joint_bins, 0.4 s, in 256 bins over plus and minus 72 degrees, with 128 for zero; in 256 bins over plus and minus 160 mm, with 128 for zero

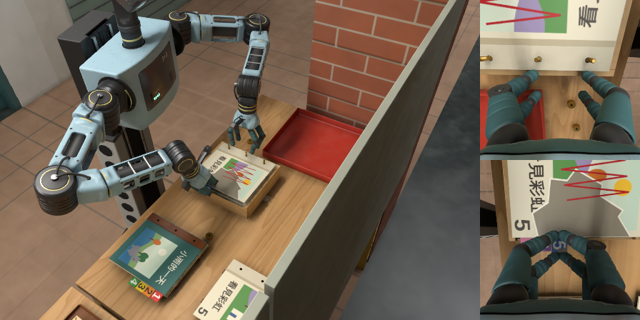R joints 76 84 -91 139 -93 61 -114, 336 -195 77, 8 36 -93, 98 -22 0, 0, tips 18 -8 130, 19 5 131, -19 6 129, -19 -7 129. L joints 83 33 -93 113 -95 78 -112, 385 29 73, -3 -16 -99, -98 21 0, 61, tips 18 39 131, 19 -39 131, -19 -38 131, -19 39 131. Torso joints 680. Base. Camera 771 -929 1048, -28 64 -71, 94 35 -5

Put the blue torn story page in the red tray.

132 130 133 130 136 134 128 0 128 128 128 128 128 128 128 128 128 128 127 128 132 128 132 129 133 132 129 138 128 128 128 128 128 128 128 128 128 128 128 128 128 128 128 128
